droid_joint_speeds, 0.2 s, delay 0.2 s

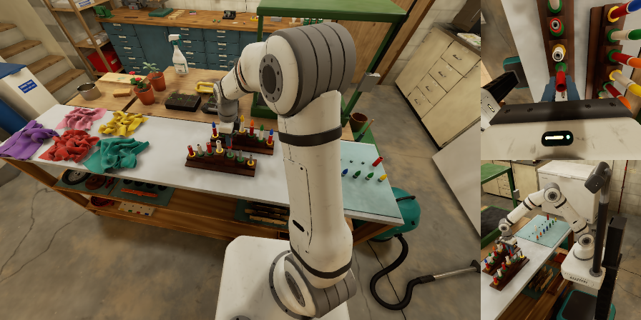R joints -30 26 102 0 52 -56, 513 264 172, 0 0 -100, 100 -7 0, 19. Torso joints 562. Base. Camera -1 159 707, 62 7 -79, 11 -99 0

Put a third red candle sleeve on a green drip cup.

[0.00, 0.12, 0.07, 0.00, -0.19, 0.00, 1.00, 0.000, 0.000, 0.000, 0.00]
